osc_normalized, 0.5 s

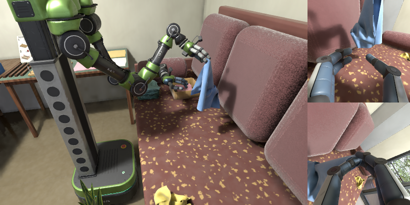R 677 -219 1128, 44 -87 -21, -42 -41 81, 0, tips 0 -5 145, 12 1 146, -12 4 147. L 610 -77 910, 64 -76 -11, -77 -64 0, 32, tips 0 25 145, 12 -24 147, -12 -24 147. Base. Camera 322 -1043 1454, 9 83 -55, 99 -14 -5

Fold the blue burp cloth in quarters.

[0.000, 0.005, 0.004, 0.041, -0.026, -0.130, 1.00, 0.000, 0.000, 0.000, 0.000, 0.000, 0.000, 0.000, 0.000, 0.000, -0.004, -0.011, 0.000, 0.000, 0.001, 0.020, 0.49, 0.000, 0.000, 0.000, 0.000, 0.000, 0.000, 0.000, 0.000, 0.000, 0.000, 0.000, 0.000]
